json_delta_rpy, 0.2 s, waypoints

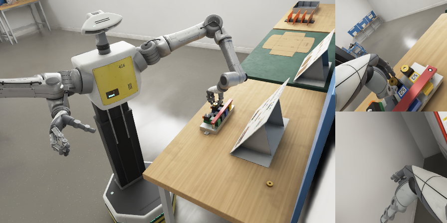R 529 -323 427, 85 42 -31, 48 -86 17, 104, tips 9 -10 133, 25 112 135, 7 113 135, -11 113 131. L 353 483 95, 0 0 -100, 100 5 0, 27, tips 15 -29 134, 26 -72 135, 6 -72 135, -11 -44 66. Base. Camera 1237 -404 935, -70 43 -57, 59 80 -11

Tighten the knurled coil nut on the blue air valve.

{"right": {"position": {"x": 0.2, "y": -0.1, "z": 0.0}, "thumb": {"thumb_x": 0.0, "thumb_y": 0.1, "thumb_z": 0.0}}, "left": {"position": {"x": -0.5, "y": 0.9, "z": -0.2}, "rotation": {"roll": -0.4, "pitch": -0.3, "yaw": 26.6}, "thumb": {"thumb_x": 0.3, "thumb_y": -0.4, "thumb_z": 0.1}, "index": {"index_x": 0.0, "index_y": 0.1, "index_z": 0.0}, "middle": {"middle_x": 0.0, "middle_y": 0.4, "middle_z": 0.0}, "ring": {"ring_x": 0.0, "ring_y": 0.4, "ring_z": 4.4}}}
